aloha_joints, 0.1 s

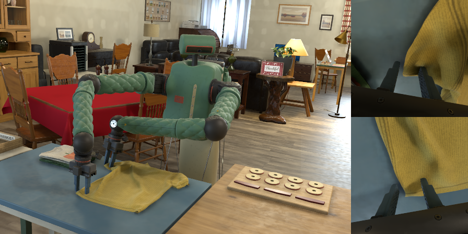R joints 97 16 -118 61 107 -68 41, 1007 -80 18, 5 1 -100, 0 100 1, 43. L joints 84 16 -96 104 68 -79 71, 706 -160 18, 24 -9 -97, 35 94 0, 38. Torso joints 593. Base. Camera 2171 892 746, -87 -41 -25, -44 90 6
[1.467, 0.275, -1.675, 1.815, 1.186, -1.376, 1.234, 0.34, 1.695, 0.279, -2.066, 1.067, 1.873, -1.183, 0.718, 0.39, 0.593, 0.000, 0.000, 0.000]

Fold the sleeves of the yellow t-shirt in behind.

[1.465, 0.275, -1.679, 1.811, 1.181, -1.370, 1.232, 0.34, 1.691, 0.277, -2.068, 1.065, 1.871, -1.179, 0.718, 0.39, 0.594, 0.000, 0.000, 0.000]
